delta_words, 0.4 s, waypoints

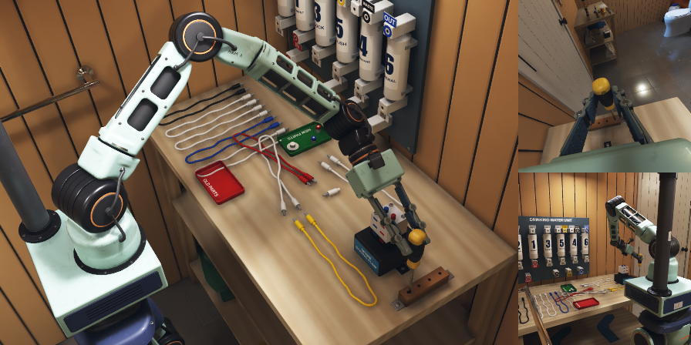R 220 985 775, 42 54 -73, -87 0 -50, 32. Base. Camera 2037, -6 70 71, 100 9 0

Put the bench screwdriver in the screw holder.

R down 8 tipaway 0 close 32 B500500500
